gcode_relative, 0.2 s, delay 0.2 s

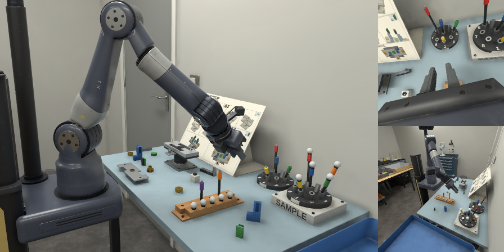R 505 -220 146, 68 14 -72, 20 -98 0, 24. Base. Camera -155 -959 480, 52 82 -24, 85 -53 2

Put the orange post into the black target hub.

G91 G1 X-21.1 Y-1.1 Z-12.5 A0.0 B-0.6 C-0.1 S23.6
